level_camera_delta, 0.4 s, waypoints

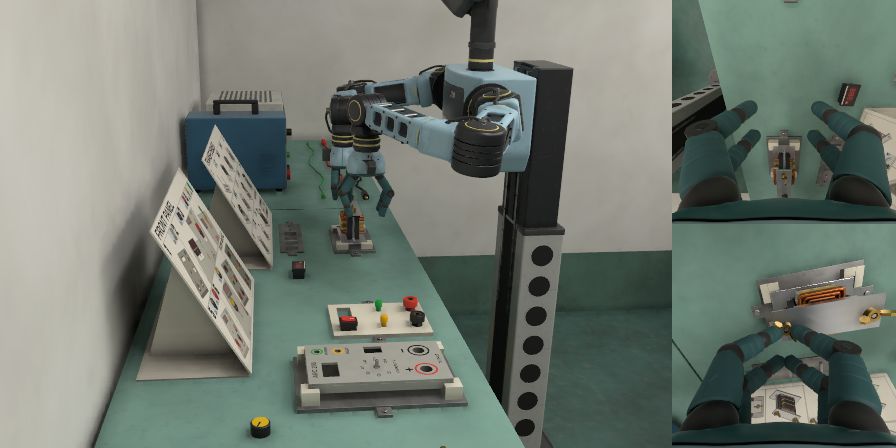R 22 523 1834, 0 100 1, -7 1 -100, 7, tips 18 -8 130, 19 15 131, -19 7 127, -19 -7 127. L 69 474 1556, 0 100 0, -100 0 -9, 55, tips 19 36 131, 19 -35 131, -19 -35 131, -19 36 131. Base. Camera 635, 0 31 95, 100 -1 0

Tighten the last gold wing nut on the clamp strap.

R500500501500515501493t500505498i500496499m500497499r500503499 L500500500500500500501t500500500i500500500m500500500r500501500 B500500500
